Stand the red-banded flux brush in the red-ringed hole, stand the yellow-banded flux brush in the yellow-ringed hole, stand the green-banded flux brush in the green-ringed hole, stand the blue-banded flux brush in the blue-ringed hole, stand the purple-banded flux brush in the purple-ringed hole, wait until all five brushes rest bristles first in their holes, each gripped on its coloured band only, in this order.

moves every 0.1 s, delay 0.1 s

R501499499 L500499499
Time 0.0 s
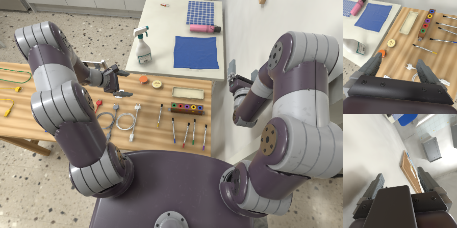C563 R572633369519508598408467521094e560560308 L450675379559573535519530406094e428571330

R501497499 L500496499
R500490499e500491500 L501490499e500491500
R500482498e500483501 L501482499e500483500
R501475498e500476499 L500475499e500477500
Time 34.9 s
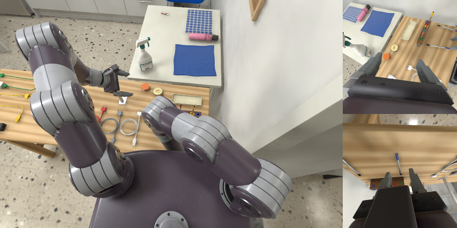C563 R505730324495585552401500490041e492615307 L450675379559573535519530406094e428571329

R501523498
R501518498
R501513498
R501508499
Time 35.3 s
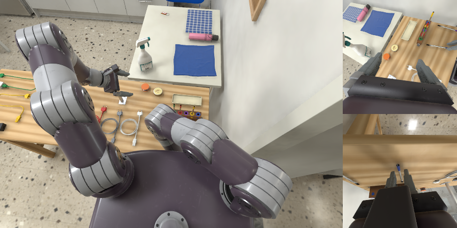C563 R505740323495585552401500490024e493624305 L450675379559573535519530406094e428571329

R500504499
R500501499501501501500
hold
R501499499500500500500
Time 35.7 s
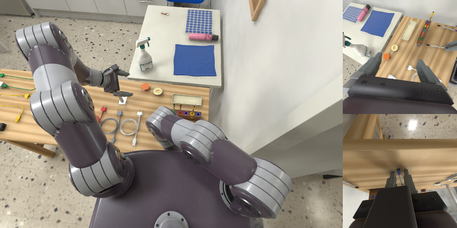C563 R505743323494585553400500490024e493627305 L450675379559573535519530406094e428571329

R501499499500499500476
R501499499500500500500
hold
hold
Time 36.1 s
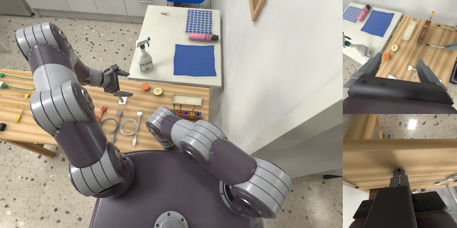C563 R505743323494585553400499490007e493627305 L450675379559573535519530406094e428571329

hold
hold
R501496500
R501492500500501501500
R503484500501507505500
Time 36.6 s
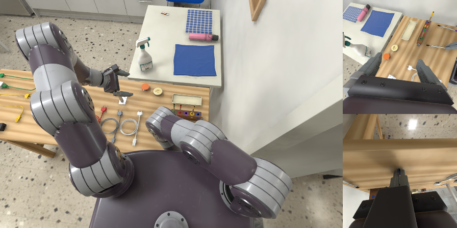C563 R505742323495585553400500490007e493627305 L450675379559573535519530406094e428571329

R506475502502515510500
R511466505503527518500e501477510
R517462508503536525500
R521462512504542530500
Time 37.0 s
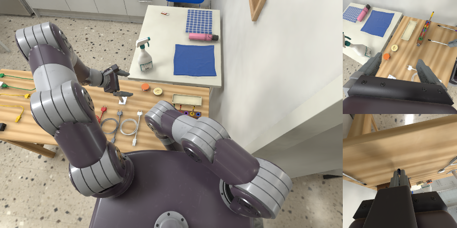C563 R507732325494583556402485512007e493619307 L450675379559573535519530406094e428571329

R524463514505545534500
R526465516505546537500
R527467517506545538500
R527469519505544540500
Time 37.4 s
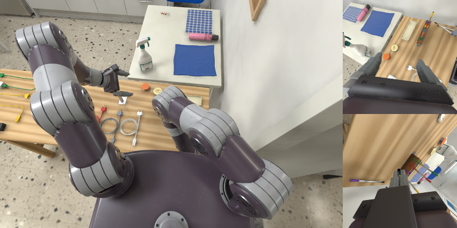C563 R516717330494576564443444561007e501610315 L450675379559573535519530406094e428571329

R527471520505543541500
R527474523505541542500
R526476524506540543500
R525478527506538544500
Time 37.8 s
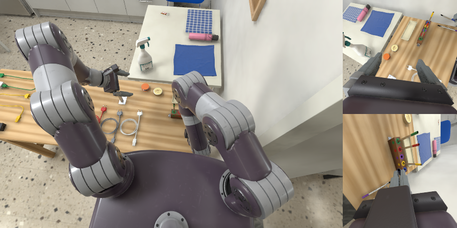C563 R527705339495568573525430567007e516604323 L450675379559573535519530406094e428571329

R524481529505536545500e540491516
R522484532505534544500e538492514
R519487533505530541500e532493510
R515492531504523533500
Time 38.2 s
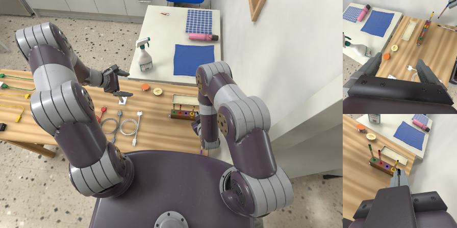C563 R536698351496559581588464531007e532600329 L450675379559573535519530406094e428571329

R510496526503516524500
R506499517502509514500
R503500509
R501500503
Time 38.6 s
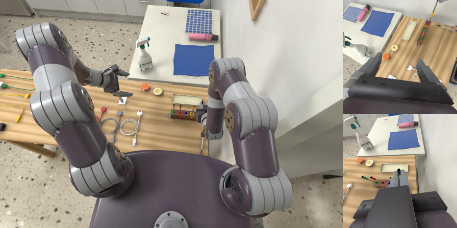C563 R540696362496553585600499505007e540599331 L450675379559573535519530406094e428571329

R501500500500500500500
hold
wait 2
R500501498
R500502498
